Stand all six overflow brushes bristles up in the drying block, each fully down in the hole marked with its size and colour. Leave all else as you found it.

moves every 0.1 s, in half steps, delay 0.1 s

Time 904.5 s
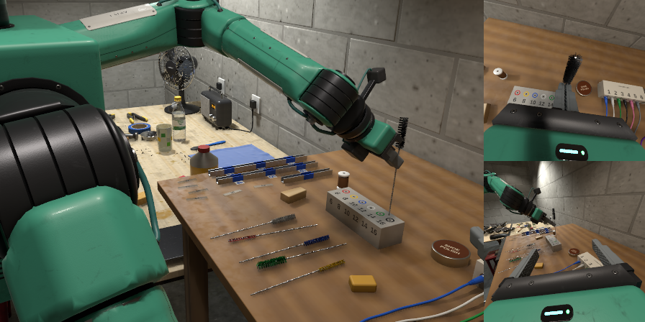C522 R585568367502507600599486499110e508611283 L573580445569564533543500410002e474520494

hold
hold
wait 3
L499504498
L501508497
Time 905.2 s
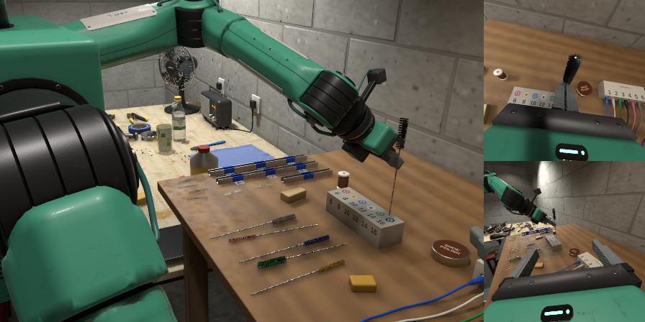C522 R585568367502507600599486499110e508611283 L573581445570564533543501410002e474521493

L501510497
L498508501
L497506502
L497504502
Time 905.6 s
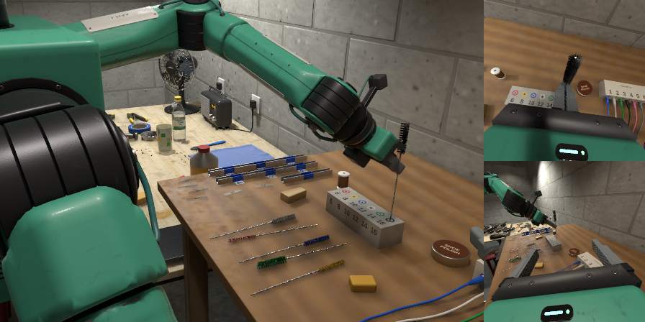C522 R585568367502507600599486499110e508611283 L573583445570564533543501410002e474522493

L497506499
L497506499
hold
hold
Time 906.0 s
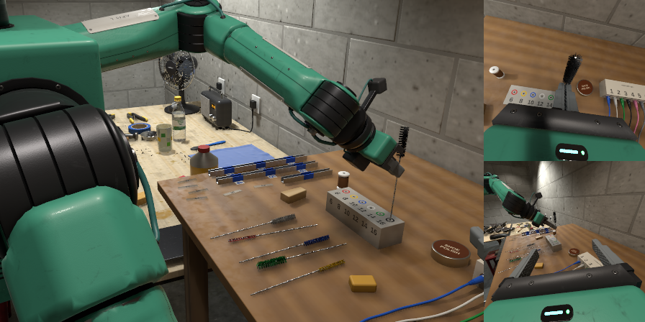C522 R585568367502507600599486499110e508611283 L573585445570564533543501410002e475523493

hold
L497508502
L497520502499500498500
L497526502
L497528502
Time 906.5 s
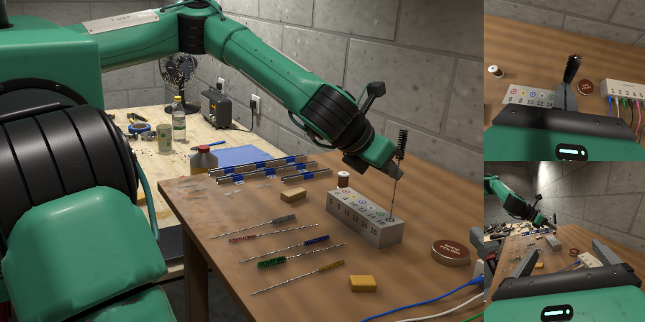C522 R585568367502507600599486499110e508611283 L573588445570563533543500410002e475525493

L496526500
L497518499
L497512499
L497508499
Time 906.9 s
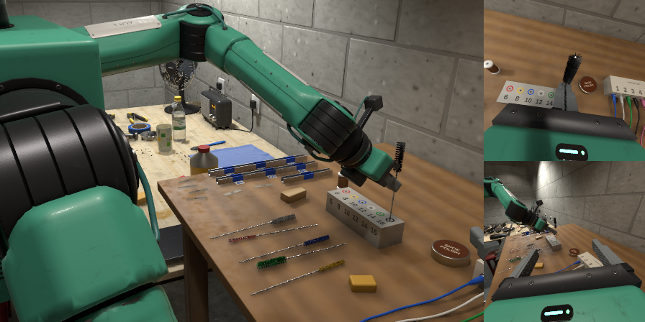C522 R585568367502507600599486499110e508611283 L573593445570563533543500410002e476528493

L497506502498500501500
hold
L497506502498500501500
hold
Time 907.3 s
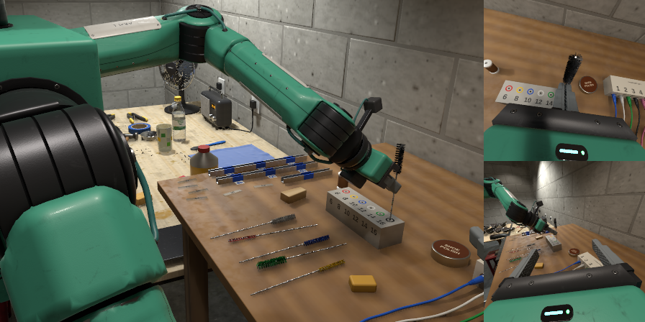C522 R585568367502507600599486499110e508611283 L573593445570563533543499410002e475528493

hold
L498506501499500503512
hold
hold
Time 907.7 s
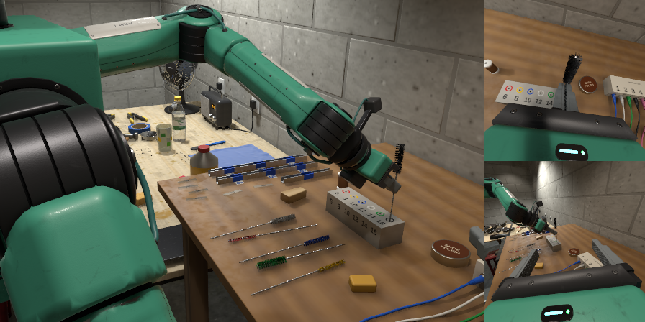C522 R585568367502507600599486499110e508611283 L573594445570563533543500410014e476528493

hold
L495496499
L485496495
L473498490498500501500
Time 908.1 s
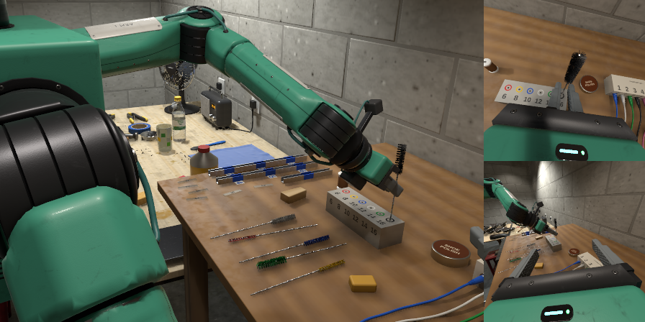C522 R585568367502507600599486499110e508611283 L573594445570564533543500410014e475528493

L450500483494500510500
L429502479488500523500
L425504479482500536500
L427504483478500546500
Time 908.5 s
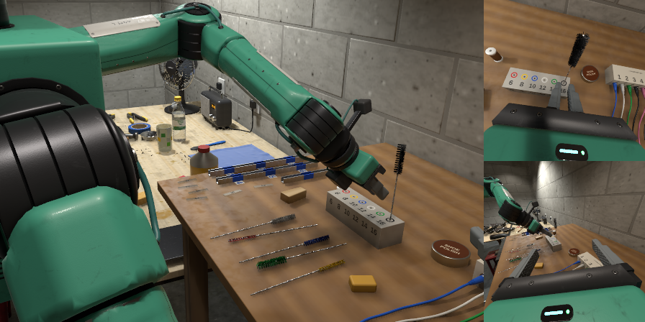C522 R585568367502507600599486499110e508611283 L561595441562573528543499410014e473526497

L431506485475500552500
L435508488475502552500
L436510489475502552500
L436512489476500554500
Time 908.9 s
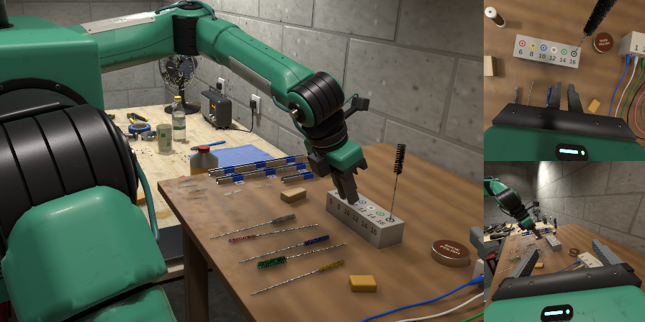C522 R585568367502507600599486499110e508611283 L547596438530594513542499409014e470527500

L438514490474500555500
L442516493473500553500
L446520495475500552500
L449524496477502551500
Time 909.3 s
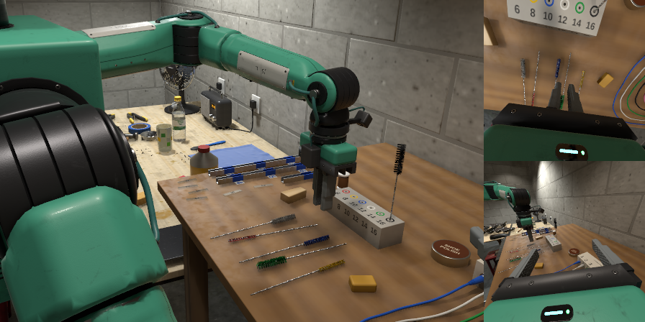C522 R585568367502507600599486499110e508611283 L534600436491599495543500410014e470535501

L454528497476502549500
L460532498477500547500
L467538499482500536500
L473542498489500525500
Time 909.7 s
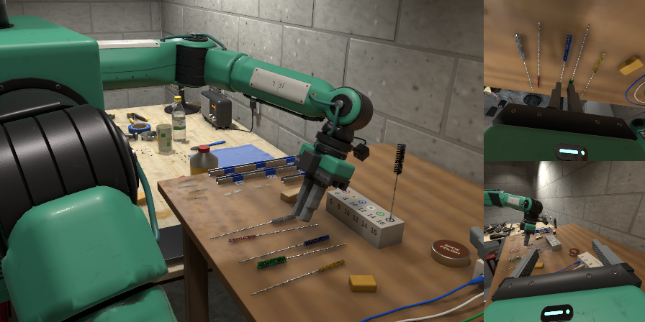C522 R585568367502507600599486499110e508611283 L526607436457588479542499409014e472547498

L483536499494500513500
L491524501
L497512502
hold
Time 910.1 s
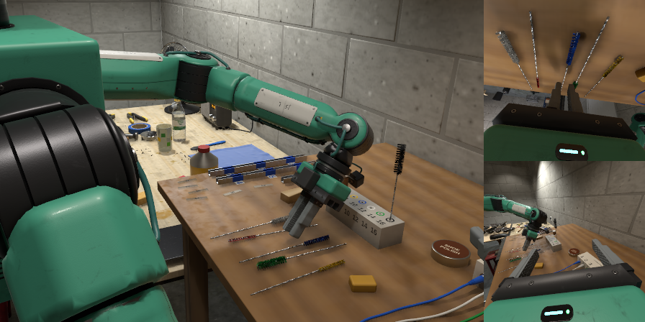C522 R585568367502507600599486499110e508611283 L523614436449583475542499409014e472552498

L497500499
hold
hold
hold
L498510501503500501500
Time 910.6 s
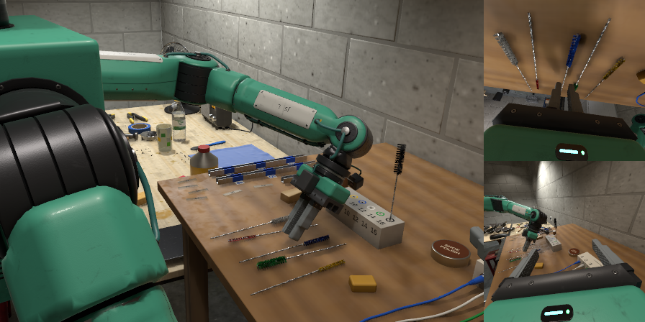C522 R585568367502507600599486499110e508611283 L523614435449583475542499409014e472552497

L498520501
L498524501
L498522501
L498518501
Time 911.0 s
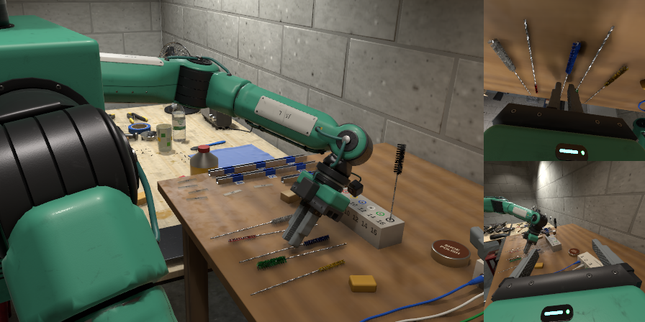C522 R585568367502507600599486499110e508611283 L523619436449583476542500409014e473555496

L498510501500500500500
L498504501
hold
hold
L497500499500500500486
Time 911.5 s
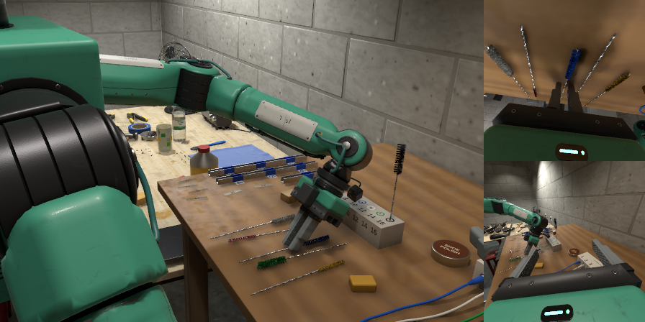C522 R585568367502507600599486499110e508611283 L523621436449583476542500409014e473556496

hold
hold
hold
L497494502
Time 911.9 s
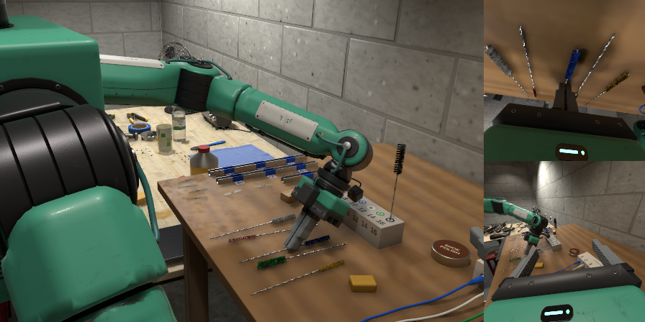C522 R585568367502507600599486499110e508611283 L523621435448582476542500409002e473556496

L497482502
L498460501
L501436502e504462502
L507412508502500499500
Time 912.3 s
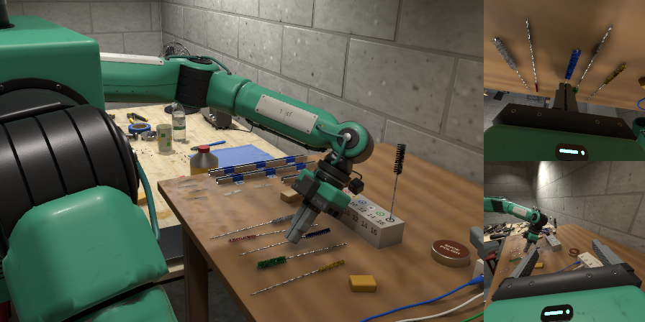C522 R585568367502507600599486499110e508611283 L523613436449583477542501409002e473551497

L513396513501500497500
L521394520505500488500
L529402525513500471500
L531418528521500457500
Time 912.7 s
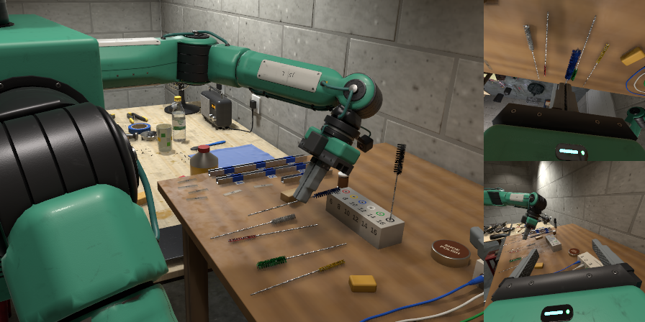C522 R585568367502507600599486499110e508611283 L529591440458589481542500409002e472537499

L530442527522500452500
L530458527523500449500e472438524
L532466527523500449500e471446522
L534472529525500448500
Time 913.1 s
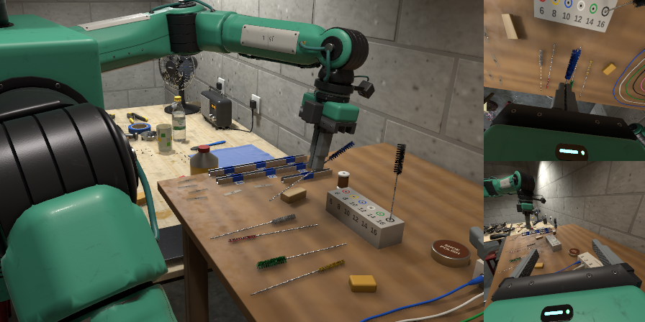C522 R585568367502507600599486499110e508611283 L536581446494600498543501410002e466523505

L535478528523500449500
L536484530522500447500
L537488531524500446500
L538492529523500449500
